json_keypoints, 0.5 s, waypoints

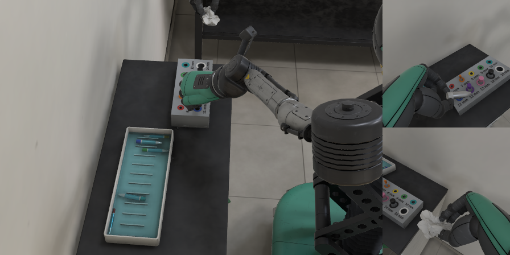R 499 -240 119, -7 36 -93, 97 23 1, 8, tips 11 29 125, 24 53 126, 5 51 128, -10 43 56, -22 42 51. L 472 61 107, -4 -36 -93, -99 14 -2, 2, tips 15 -36 124, 15 -61 125, 6 -45 63, -10 -42 56, -22 -42 51. Base. Camera 385 898 960, 9 -65 -75, -99 -13 0
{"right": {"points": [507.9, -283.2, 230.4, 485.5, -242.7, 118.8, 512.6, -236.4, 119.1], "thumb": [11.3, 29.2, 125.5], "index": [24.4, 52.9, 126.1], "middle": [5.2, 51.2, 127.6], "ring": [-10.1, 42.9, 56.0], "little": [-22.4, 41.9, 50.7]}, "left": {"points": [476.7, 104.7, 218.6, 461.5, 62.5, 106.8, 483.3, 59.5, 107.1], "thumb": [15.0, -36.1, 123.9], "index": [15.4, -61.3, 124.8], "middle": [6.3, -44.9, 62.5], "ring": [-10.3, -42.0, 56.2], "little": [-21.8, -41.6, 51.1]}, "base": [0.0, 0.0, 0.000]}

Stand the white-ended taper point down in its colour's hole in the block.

{"right": {"points": [507.4, -282.6, 230.8, 488.9, -241.2, 119.3, 508.4, -236.7, 119.5], "thumb": [16.0, 50.4, 119.2], "index": [21.8, 43.7, 123.0], "middle": [5.2, 39.5, 120.9], "ring": [-10.4, 43.2, 55.8], "little": [-22.1, 41.9, 50.6]}, "left": {"points": [455.6, 23.9, 247.9, 466.9, 52.8, 131.6, 483.8, 42.1, 132.3], "thumb": [16.5, -51.0, 118.4], "index": [17.7, -45.7, 119.0], "middle": [6.3, -44.9, 62.4], "ring": [-9.6, -41.4, 56.3], "little": [-21.1, -40.8, 51.8]}, "base": [0.6, 0.2, 0.000]}
